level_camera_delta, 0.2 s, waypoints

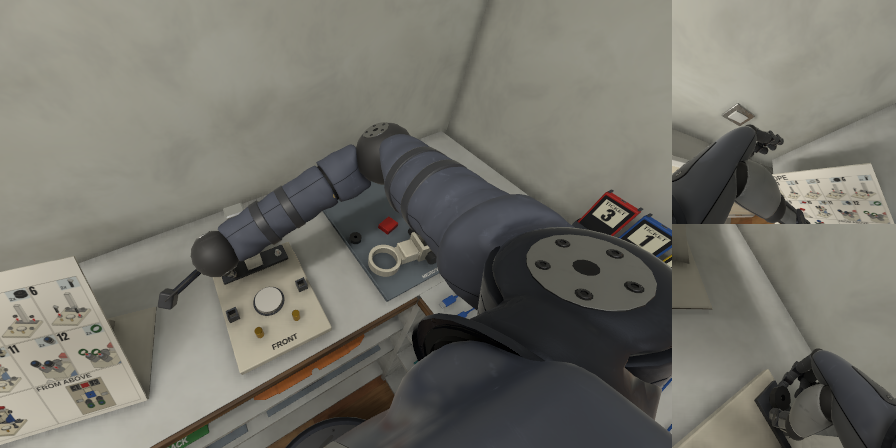R -248 595 361, 15 98 15, -73 0 68, 14, tips 14 28 124, 17 68 126, 7 45 70, -10 41 63, -22 40 56. L -475 201 177, 0 100 0, 65 0 -76, 96, tips 15 12 123, 21 -106 124, 4 -106 125, -13 -107 122, -28 -104 102. Base. Head -40 50. Camera 644, 0 77 64, 100 0 0

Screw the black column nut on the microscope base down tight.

R501499500500500500507t502495500i498505500m500500499r500500500l500500500 L500501500 B500500500 E500499
